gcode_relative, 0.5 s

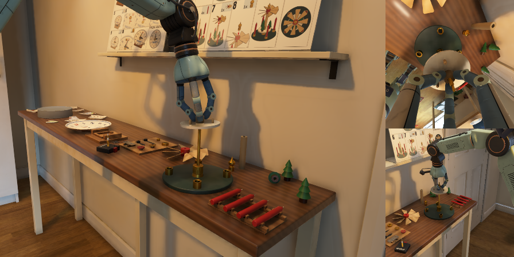R 518 -93 176, 9 -25 -96, 24 -93 27, 17, tips 0 -17 146, 15 8 146, -14 7 146. Base. Camera -22 -582 305, 71 67 -22, 69 -72 4

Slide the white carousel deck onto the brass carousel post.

G91 G1 X-1.1 Y0.9 Z-83.7 A-8.2 B-2.9 C0.0 S1.9
M100 (thumb) 0.0 -0.9 0.8
M100 (index) 1.1 0.8 1.0
M100 (middle) -2.1 1.4 1.3
